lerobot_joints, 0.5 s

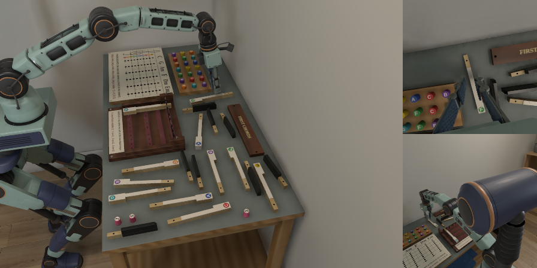R joints -5 61 -1 42 1 68 -1, 753 61 61, 16 1 -99, 10 -99 1, 24. Torso joints 222. Base. Camera 454 -1094 839, 15 74 -66, 98 -21 -1
{"j1.pos": -5.4, "j2.pos": 61.2, "j3.pos": -1.4, "j4.pos": 41.6, "j5.pos": 1.1, "j6.pos": 68.0, "j7.pos": -1.3, "grip.pos": 17, "t1.pos": 222.1, "forward.pos": 0.0, "left.pos": 0.0, "turn_left.pos": 0.0}

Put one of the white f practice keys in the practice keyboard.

{"j1.pos": -4.8, "j2.pos": 61.7, "j3.pos": -1.1, "j4.pos": 43.5, "j5.pos": 1.4, "j6.pos": 65.5, "j7.pos": -1.9, "grip.pos": 17, "t1.pos": 222.1, "forward.pos": -0.2, "left.pos": 0.0, "turn_left.pos": 0.0}
